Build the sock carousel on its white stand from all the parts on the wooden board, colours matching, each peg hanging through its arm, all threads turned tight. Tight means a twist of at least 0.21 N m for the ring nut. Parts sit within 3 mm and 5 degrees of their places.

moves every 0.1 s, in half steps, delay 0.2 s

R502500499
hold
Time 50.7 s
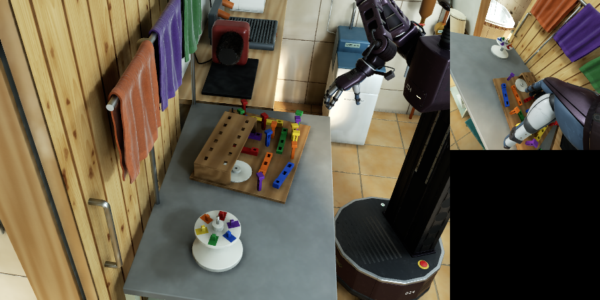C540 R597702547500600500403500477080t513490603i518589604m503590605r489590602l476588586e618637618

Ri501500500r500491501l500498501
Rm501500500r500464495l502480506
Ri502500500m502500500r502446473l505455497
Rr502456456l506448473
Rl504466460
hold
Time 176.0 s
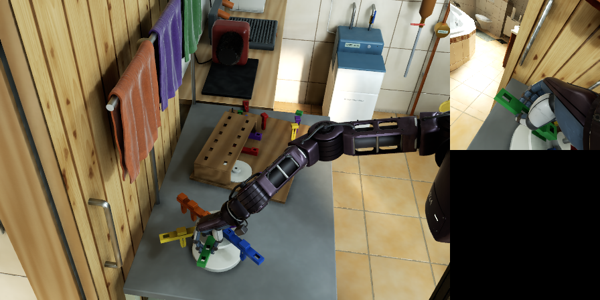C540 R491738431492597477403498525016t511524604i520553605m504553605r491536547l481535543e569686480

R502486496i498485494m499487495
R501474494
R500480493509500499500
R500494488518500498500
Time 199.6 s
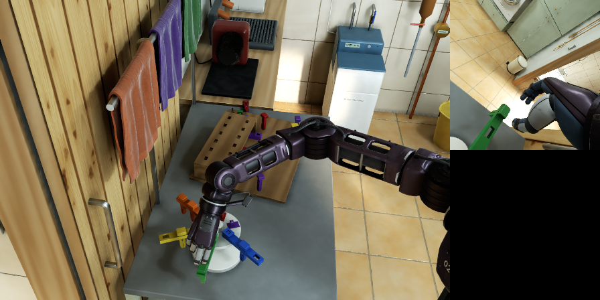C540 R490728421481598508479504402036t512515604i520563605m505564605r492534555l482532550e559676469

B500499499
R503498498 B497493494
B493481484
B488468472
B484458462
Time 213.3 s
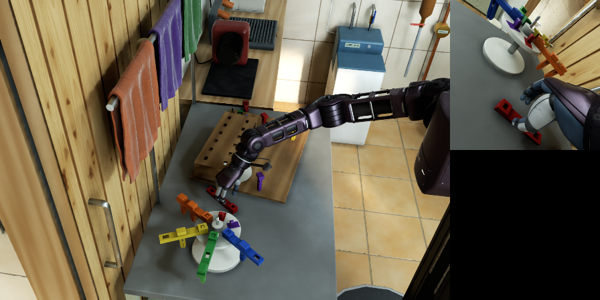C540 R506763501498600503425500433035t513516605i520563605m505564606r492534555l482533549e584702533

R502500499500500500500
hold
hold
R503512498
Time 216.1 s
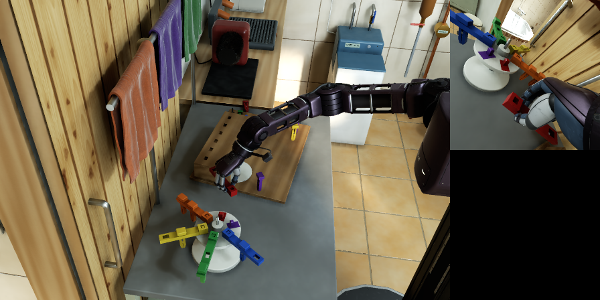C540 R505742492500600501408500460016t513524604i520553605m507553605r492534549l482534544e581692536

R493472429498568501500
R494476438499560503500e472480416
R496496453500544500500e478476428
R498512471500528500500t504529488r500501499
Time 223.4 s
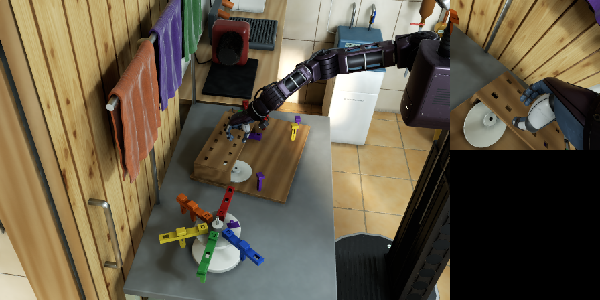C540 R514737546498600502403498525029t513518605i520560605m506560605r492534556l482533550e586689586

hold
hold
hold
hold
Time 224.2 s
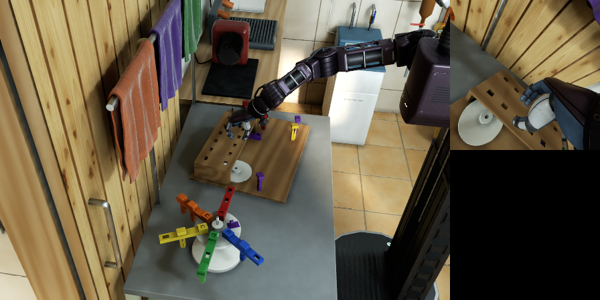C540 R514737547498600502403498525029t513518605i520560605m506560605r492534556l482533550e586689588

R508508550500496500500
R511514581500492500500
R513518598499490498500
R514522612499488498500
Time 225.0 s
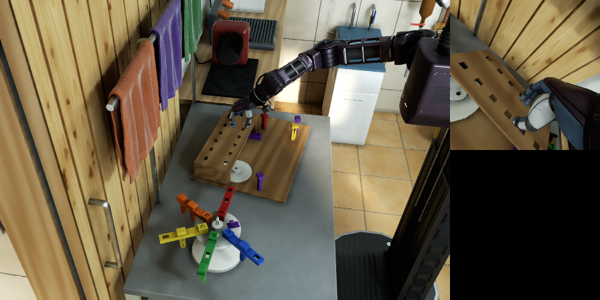C540 R517742572499600502401498517029t513518605i520560605m506560605r492534556l482533550e593692611

R515522616499488498500e545498566
R516522618499488498500e545498559
R516522618500488500500e542498551
R516522618500490500500e537496543
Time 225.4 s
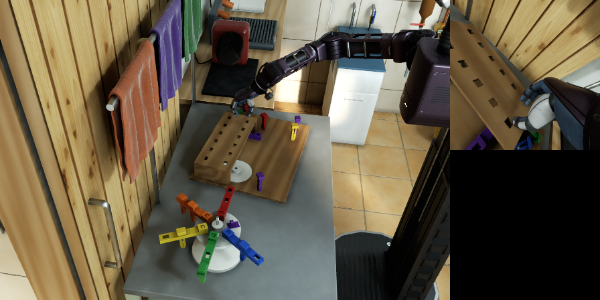C540 R520747598499600501400499508029t513518605i520560605m506560605r492534556l482533550e604692629

R515522616500490500500
R515522616500490500500
R514524615500488500500
R513532598500490500500
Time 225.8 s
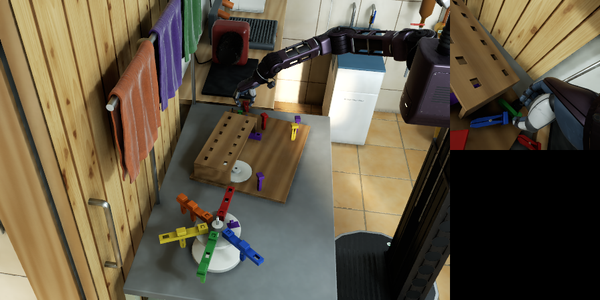C540 R522751619500600501400500502029t513518605i520560605m506560605r492534556l482533550e609691634

R510542576500492500500
R508548542
R504546517
R500528500
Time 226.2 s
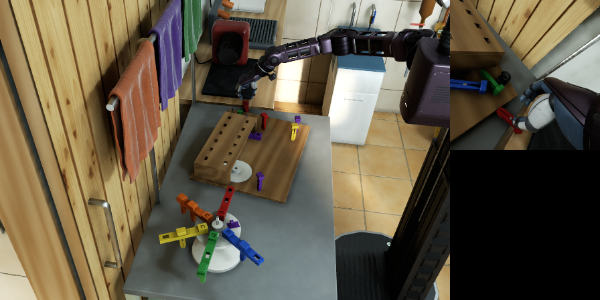C540 R525758639500600499400500495029t513518605i520560605m506560605r492534556l482533550e611694635

hold
hold
R503498498
hold
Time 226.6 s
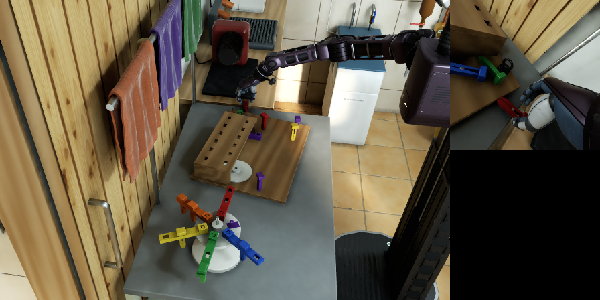C540 R525764641500600500400500495029t513518605i520560605m506560605r492534556l482533550e610698631

R502504496
R502516496
R502524496
R502524496
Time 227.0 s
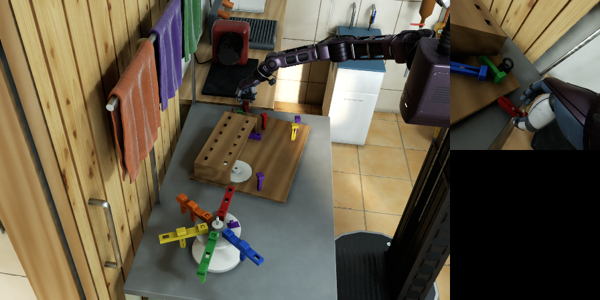C540 R525765641500600500400500495029t513518605i520560605m506560605r492534556l482533550e610698631

R502518496502500499500t500506500i500496500m500495500
R501512497
R501506497t500506500m500495500
Rt500505500i500496500m500495500
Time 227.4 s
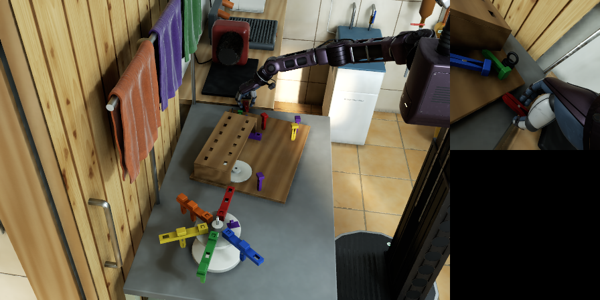C540 R525770641500600500400500494025t513520605i520559605m506558605r492534556l482533550e608701628

Rt500504500i500496500m500495500
Rt500504500m500494500
Rt500501500i500496501m500499500
Ri500496500
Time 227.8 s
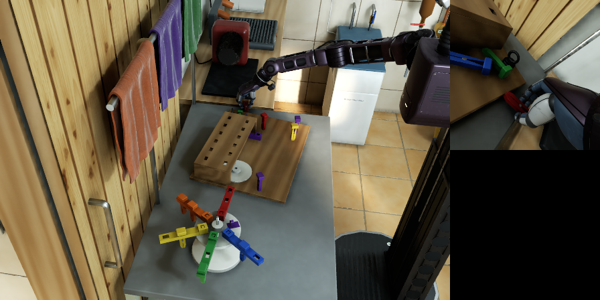C540 R525770641500600500400500495014t513526605i520553605m506552606r492534556l482533550e607701627

Rt500500499i500495500
R503494498t500505499i500498499m500496499
R503472498t501512497i499496499m499494498r500500498l500500498
R502442496t501518495i499495498m499492497
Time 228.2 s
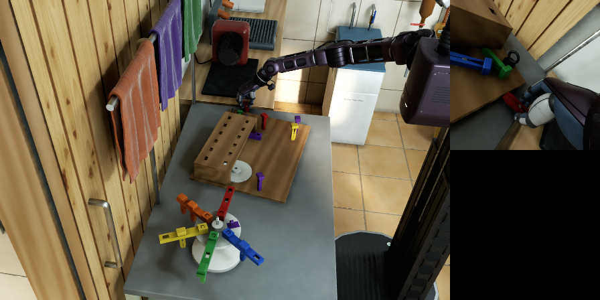C540 R525770641500600500400500495014t513525605i520551606m506552606r492534556l482533550e607701627

R504410491498502501500t501518494i499493497m499492496r500500497l501500498
R507394477500502500500i499492497m500491496l501500498e529434557
R512402445503502501500r500500498e527440549
R519426410504500500500r500500498l500500498e523458533
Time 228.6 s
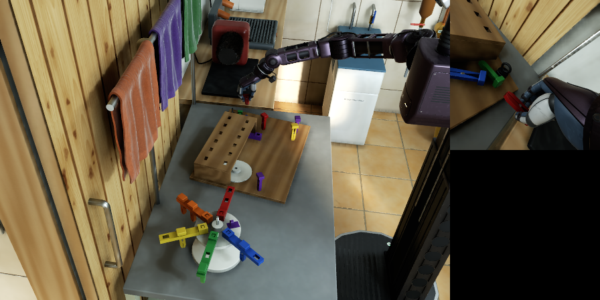C540 R525755640500600500400500495011t513527605i520551605m505551606r492534553l483533548e612693637

R522456382504500500500r500500498l500500498e509480514
R525478371504500500500e497492499
R526492365506498501500r500500498l500500498
R524492366507498500500
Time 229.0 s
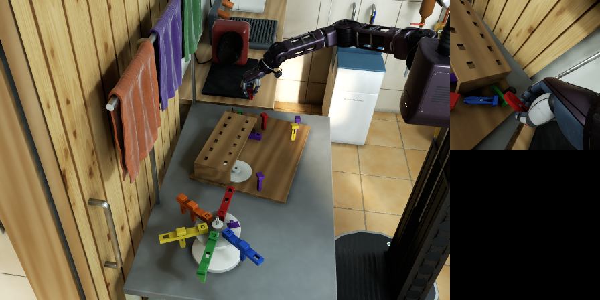C540 R529745620500600504400500496011t513527605i520551605m506551606r492534551l482533546e615687640

R525494368
R524494366506500498500r500501498l500501499
R525494368507500500500e456512450
R525494368507500500500e450510439
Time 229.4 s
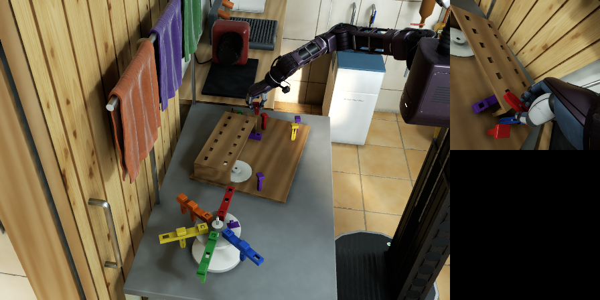C540 R533744594500600509400500495011t513527605i520551605m506551606r492534549l482533544e609690635

R525496368504500500500e447502432
R526502372506498498500e442484423
R521522385507498500500r499501499l500501499e443476418
R519550403e454490420
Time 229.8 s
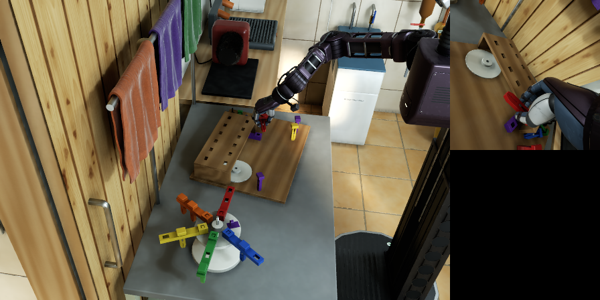C540 R538744569500599513400501495011t513527605i520551605m506551606r492535548l482534544e598690621

R511576436503500501500e476522437
R509586466e494540457
R506580487e504546473
R502562496500500500500t502516495r500501499
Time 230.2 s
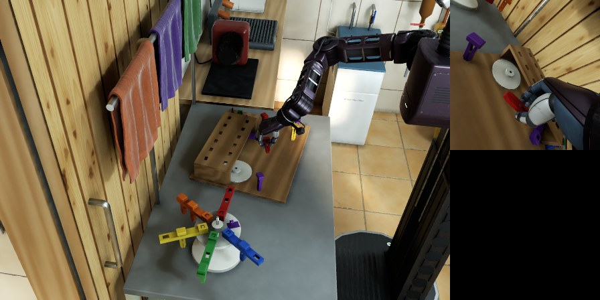C540 R540754555500599516400500494011t513527605i520551605m506551606r491535547l482535543e592690610

R502534499
hold
hold
hold
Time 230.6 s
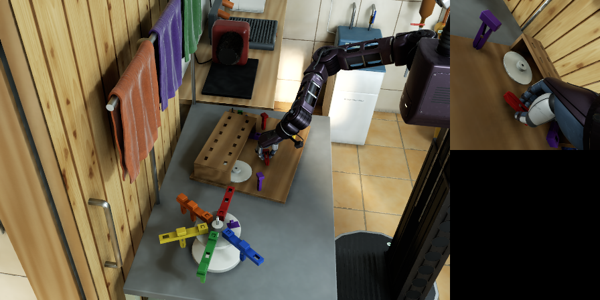C540 R540765555500599516400501494011t513527605i520551605m506551606r491536547l482535543e593697606

R502500499
R502504499503500498500
R502508499
R502510499506500498500
R503508501
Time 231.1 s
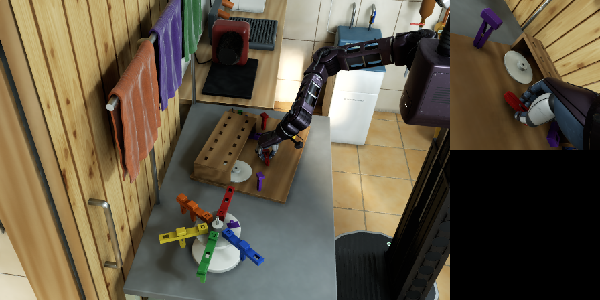C540 R540766555500599517400501494011t513527605i520551605m506551606r491536547l482535543e593697606

R502506499
R502504499502500499500
R502504499
R502504499
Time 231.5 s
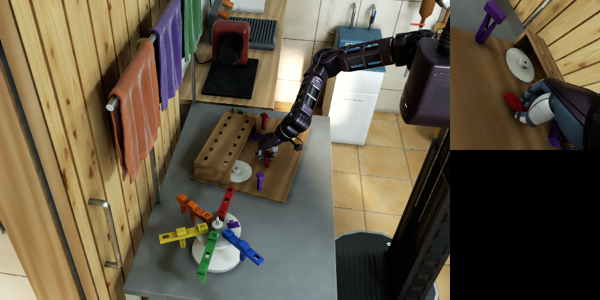C540 R540767555501598519400502494011t513527605i520551605m506551606r491536547l482535543e593698605

R502506499
R502498499
hold
hold
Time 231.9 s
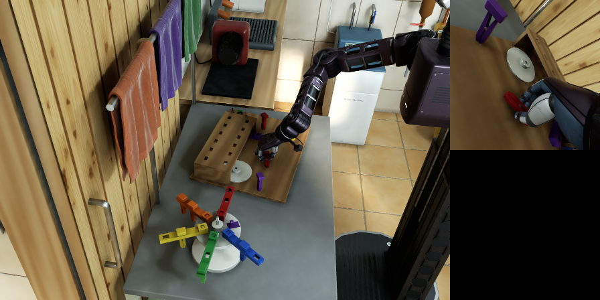C540 R540768555501598519400502494011t513527605i520551605m506551606r491536547l482535543e593698604

hold
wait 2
Rt501509497i499496499m499495498
Rt500501500i500499500m500499500
Rt500498500i500502500m500502500
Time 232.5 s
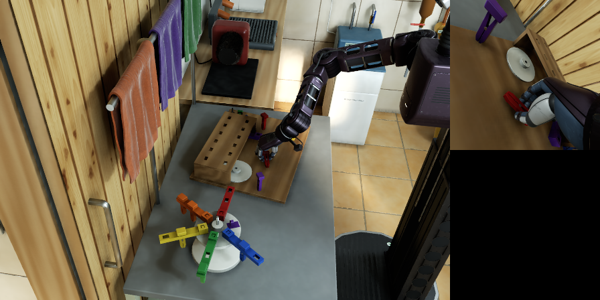C540 R540768555501598519400503494011t513527605i520551605m506551606r491536547l482535543e593698605

Rt500496500i500504500m500504500
Rt500492499i500509499m500509499r500500501l500500501
Ri500507500r500499503l500499503
Rt499496500m500505500r500497504
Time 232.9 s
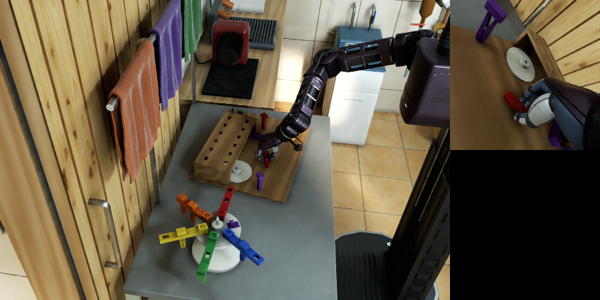C540 R540768555501598519400503494017t513524605i520554605m506553606r491536547l482535543e593698605

Rr500498505l501498505
Rr500499503l500500503
Rt500501500
Rr500500502l500500501
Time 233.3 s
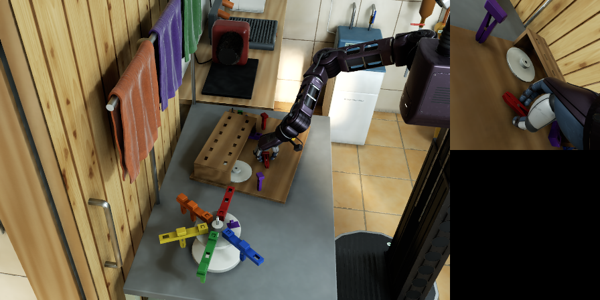C540 R540768555501598519400503494029t513518605i520560605m506560605r491534552l482533547e593698605

hold
Rl501500501
R502498499r500500502l501500501
R502480499
R502458499
R501446497l500499501
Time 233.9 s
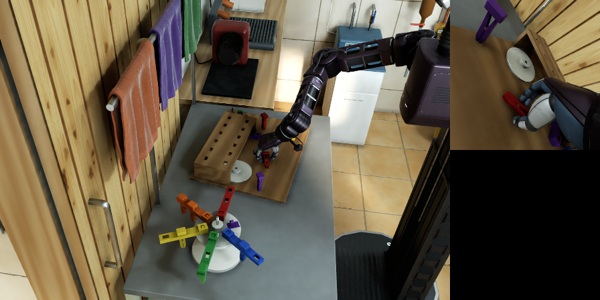C540 R541767555501598519400503494028t513519605i520560605m506560605r491534555l482533549e593698605

R502450496
R502468496
hold
hold
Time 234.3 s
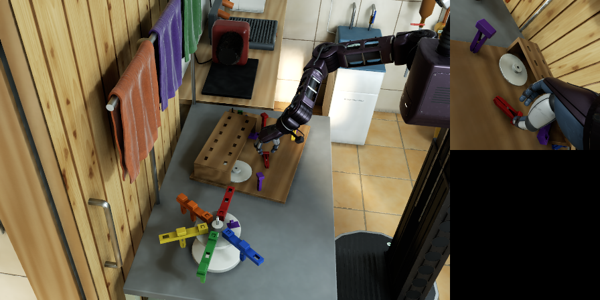C540 R541758555501598519400502494028t513519605i520560605m506560605r491534555l482532550e592694607

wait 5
R502500499i500501500m500499500
Rt500494501i499508502m499494497
Rt500484501i497518501m498482483
Rt500475499i495523499m499479469
Rt500476498i495521497m501485464
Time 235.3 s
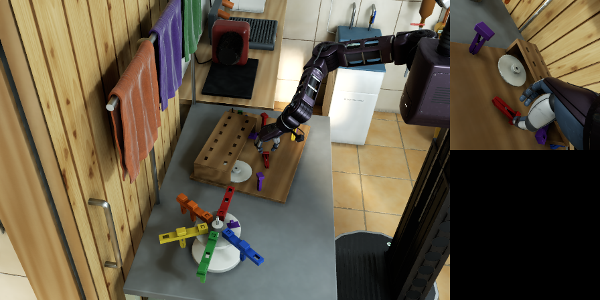C540 R541757555501598519400503494029t513518605i520562606m505558605r491534555l482532550e592693607

Ri495513497m501494474
Rm500498490
Rm500499495
hold
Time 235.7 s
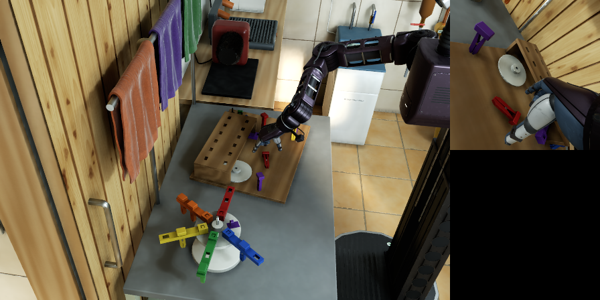C540 R541758555501598519400503494058t513491604i514588604m505537567r491534555l482532550e592693607

R501500497498500501500t500507501i500496501
R501498502488500500500t500516501i500488501
R501498509476502499500t500515501i500488501
R501498516461502499500t500512500i500491499e526504557
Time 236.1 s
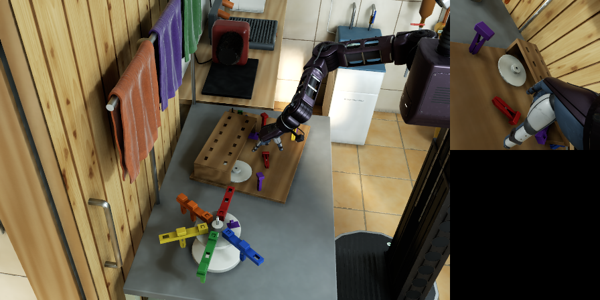C540 R540758555501598518400502494054t513493604i513585605m505536562r491534555l482532550e592694608

R501500521451502498500t500511500i500492499
R500498526442502499500t500507500i500491500
R500498526439504501500t500505500i500494500
R499500524443502500500t500499500i500499500
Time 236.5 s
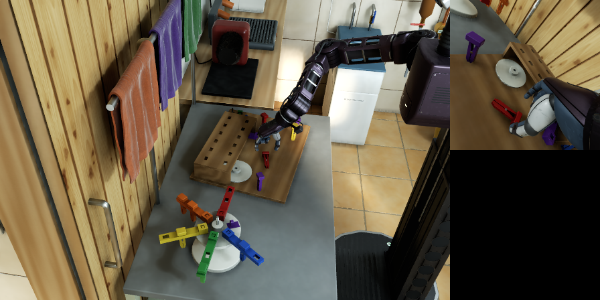C540 R540758557502600496400502495034t513508605i513573605m505536562r491534555l482532550e597695617

R500504519450502499500t500505499i500495499m500500499r500500499l500501499
R500514512464502499500t500501500i500498500m500501500r500501500l500501500
R500526507477502501500t500507499i500492499m500500499r500500499l500500499
R501522502t500499500i500501500m500500501r500500501l501500501
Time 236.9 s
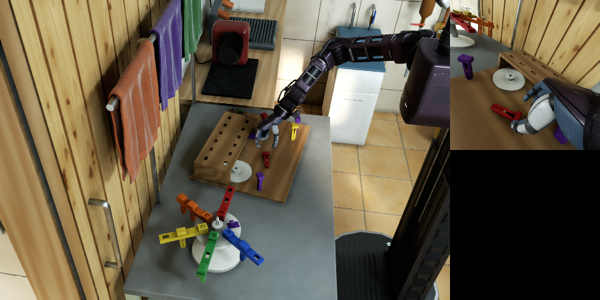C540 R540757561502591459400501496026t513512604i513567605m505536562r491534555l482533550e606698628

R502512499496500500500
hold
hold
hold
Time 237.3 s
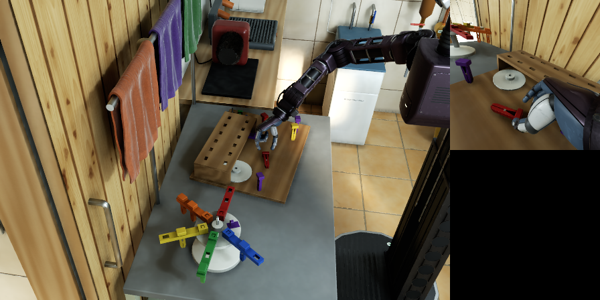C540 R540761562501586450400500497022t513515604i513564605m505536562r492534556l482533550e609701629

R502510496
R504522495503498501500
R505528497e496508490
R502524499t500505500i500496500
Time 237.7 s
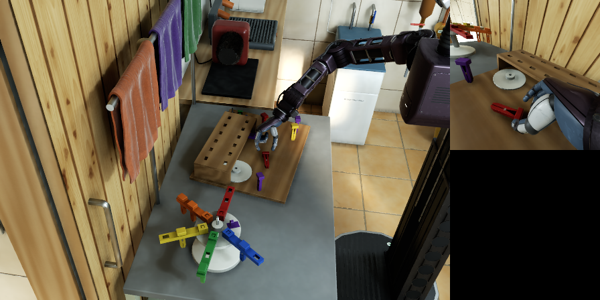C540 R540763562502587450400500496024t513514604i513565605m505536563r492534556l482533550e609703628

R500516500
R501510497
Rt500503500i500496500
Rt500503500
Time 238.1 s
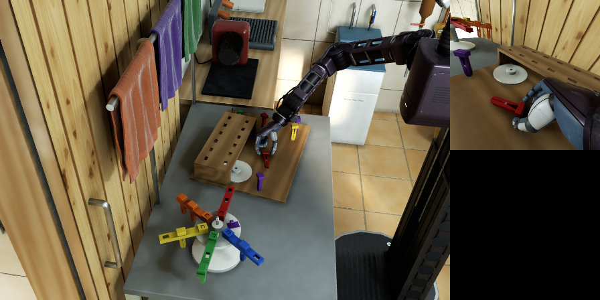C540 R540767562502587450400500496018t513518604i513562605m505536563r492534556l482533550e608704627

Rt500503500i500497500
R502500499t500503500i500497500
Rt500503500i500497500
Rt500503500i500497500
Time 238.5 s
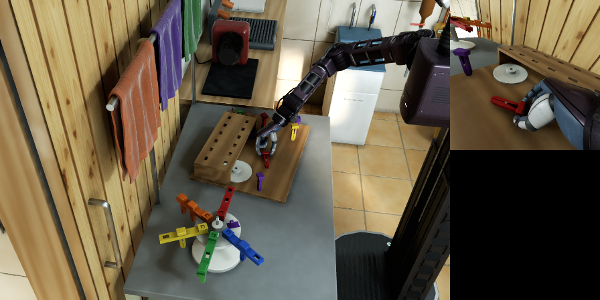C540 R540767562502587450400500496014t513520604i513559605m505536563r492534556l482533550e608704627

Rt500501500i500499500
R502484499t500506499i500494499m500500498r500500498l500500499
R501458497t501512497i501488497m500500497l500500498
R501430497500502500500t501514496i502486496r500500497
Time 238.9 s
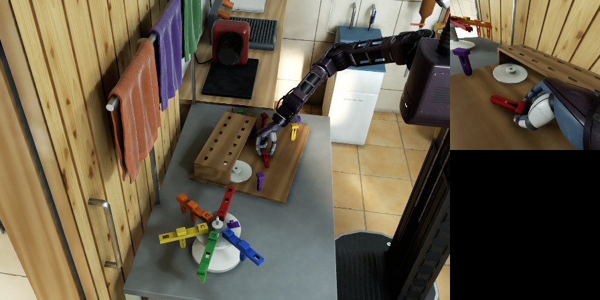C540 R540767562502587450400500496013t513522604i513558605m505536563r492534556l482533550e608704627

R501410497t501515496i502485496m500500497l501500498
R503410498r500500498l501500498
R503422498m500500497r500500498e496454519
R502448496r500500498l500500498
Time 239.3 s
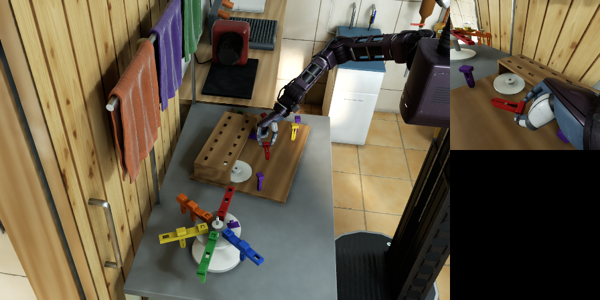C540 R540754562501587450400500497011t513523604i513556605m505536559r492534553l483533548e608699630

R501474497
Rm500500497r500500498l500500498
hold
hold
